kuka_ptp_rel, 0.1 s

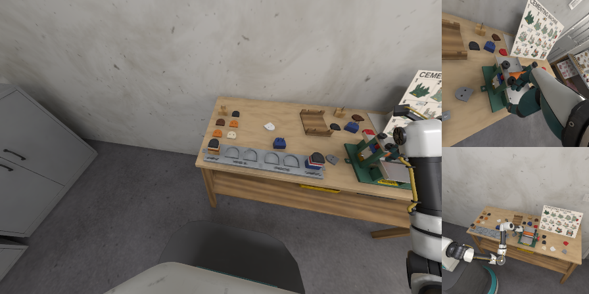R joints 27 47 108 22 -101 47, 485 -497 160, 0 0 -100, 72 -69 0, 34, tips 15 21 124, 22 67 125, 6 72 125, -10 40 66, -21 39 59. Torso joints 288. Base. Camera 105 8 578, 59 13 -80, 19 -98 -2

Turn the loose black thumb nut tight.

PTP_REL {A1 1.91, A2 -2.81, A3 -1.50, A4 -2.78, A5 -0.52, A6 -1.96}
GRIP(33.5)
